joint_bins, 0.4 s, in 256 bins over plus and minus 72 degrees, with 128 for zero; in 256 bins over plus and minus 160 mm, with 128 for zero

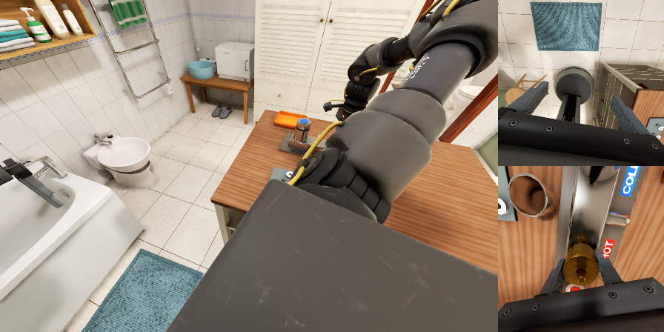R joints 33 126 -81 96 -45 25 43, 87 -757 87, 0 0 -100, 52 -86 0, 51. L joints 151 -6 -135 100 -26 52 -158, 457 10 285, 0 0 -100, 0 -100 0, 110. Torso joints 706. Base. Head -59 46. Camera 92 -69 543, 36 -60 -72, -86 -52 0

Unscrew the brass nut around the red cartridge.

113 130 126 130 146 132 50 94 128 128 128 128 128 128 128 255 128 128 128 128 128 128
